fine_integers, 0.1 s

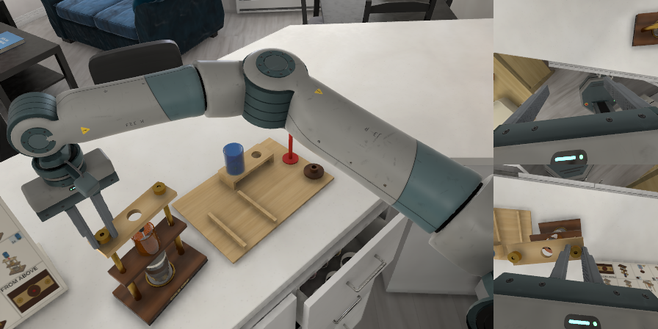R 706 -49 268, 0 0 -100, 31 95 0, 25. L 590 261 276, 0 0 -100, 0 -100 0, 128. Base. Camera 230 130 829, 43 -58 -70, -84 -54 -7
70619,-4858,26769,-5004,-30974,13,2541,58976,26081,27568,31409,23,-22,12800,0,0,0

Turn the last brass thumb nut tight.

70607,-4866,26778,-14570,-27781,15,1575,58958,26075,27578,31423,22,-27,12800,-10,-2,-2
